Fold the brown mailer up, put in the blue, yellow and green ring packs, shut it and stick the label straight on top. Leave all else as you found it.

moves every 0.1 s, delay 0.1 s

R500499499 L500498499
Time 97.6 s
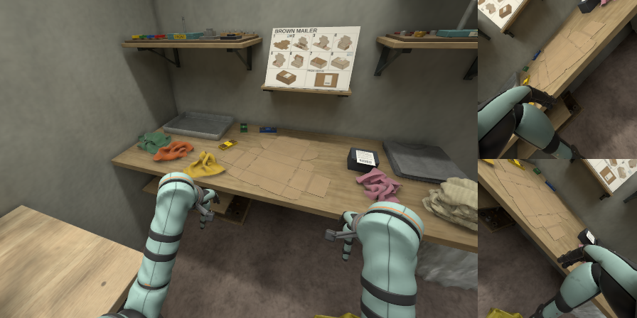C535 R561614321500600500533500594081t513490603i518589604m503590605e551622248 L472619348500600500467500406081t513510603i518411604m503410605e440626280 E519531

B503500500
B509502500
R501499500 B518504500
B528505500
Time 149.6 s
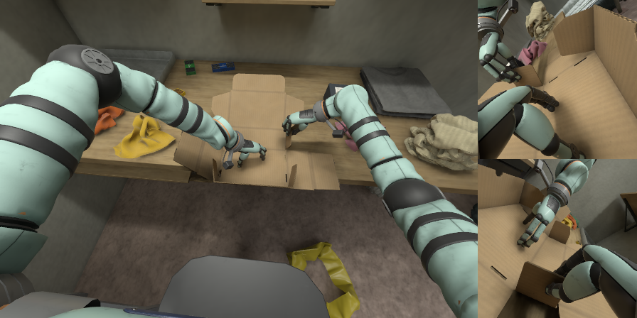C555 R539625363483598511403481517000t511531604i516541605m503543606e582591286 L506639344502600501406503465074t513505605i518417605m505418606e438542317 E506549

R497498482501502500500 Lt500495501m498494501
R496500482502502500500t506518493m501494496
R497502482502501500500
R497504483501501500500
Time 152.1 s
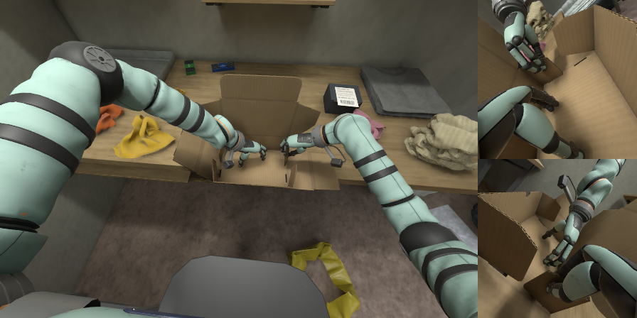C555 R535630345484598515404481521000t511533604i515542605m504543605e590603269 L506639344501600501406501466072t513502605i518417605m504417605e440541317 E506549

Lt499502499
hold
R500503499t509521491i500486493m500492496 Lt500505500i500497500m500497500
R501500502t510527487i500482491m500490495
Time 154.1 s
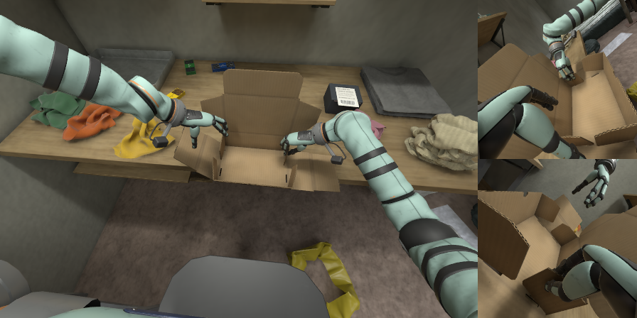C555 R536629346484598514404481521000t514534604i519543606m502543605e590602270 L473603338513599506409514461081t513508604i518414605m503414605e403511298 E506549

L448499489502498494500
L452504490503497492500e459520466
L457510490505497489500e457535464
L461517491506498487500e465541469
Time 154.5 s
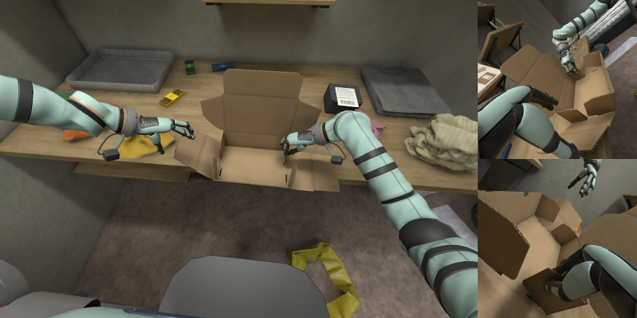C555 R536629346484598514404481521000t514534604i519543606m501543605e590602270 L450603334524597511413526459081t513508604i518414605m503414605e383516283 E506549

L465521492507498486500e475539476
L468524493508497485500e484533485
Rt505525487m503491495 L474527493508497484500
L488531492508496484500
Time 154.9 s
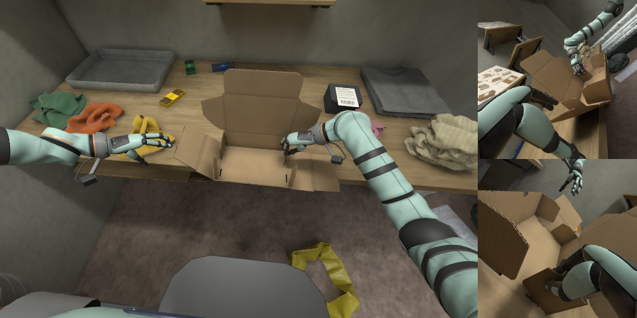C555 R536629346484598514404481521000t514534604i519543606m502543605e590602271 L435612331543588522422548460081t513508604i518414605m503414605e372532272 E506549

L502534492509495485500
Rt505525488m499488493 L510530492508495487500
L514523492507495489500
L520511493505496493500
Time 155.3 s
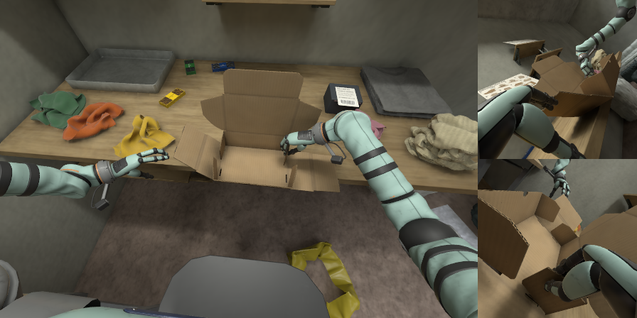C555 R536629346484598514404481521000t515534604i519543606m506543605e590602270 L434625328560572535438569463081t513508604i518414605m503414605e372548276 E506549

L525500494503498495500
L528492495502498497500
L529488495501497499500
L529484495500495500500e502499503
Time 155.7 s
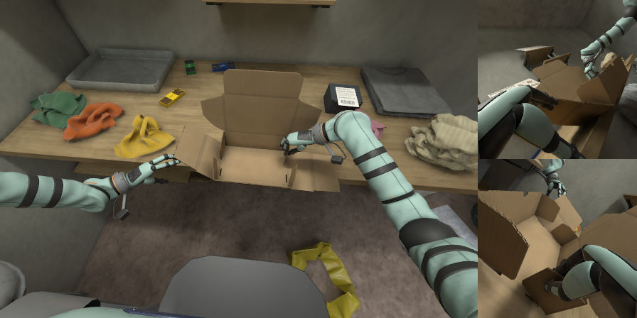C555 R536629346484598514404481521000t515533604i519543606m505543605e590602271 L444627327564564542446577464081t513508604i518414605m503414605e373555278 E506549

L528483494499493501500e502498503
L529483494499491502500e502500503
R501502499 L529485494498490502500
R501508497 L530487493497489503500
